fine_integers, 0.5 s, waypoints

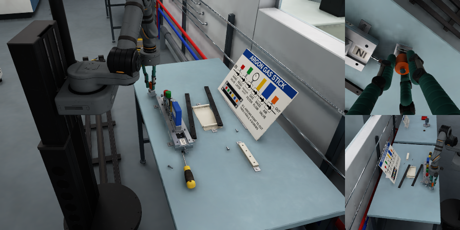R 283 333 71, 0 1 -100, -100 -3 0, 26. Base. Camera 404 -993 846, -1 81 -59, 100 1 0
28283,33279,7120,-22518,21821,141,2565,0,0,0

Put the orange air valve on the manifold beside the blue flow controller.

30417,27885,15988,-21957,22252,47,0,0,9,2
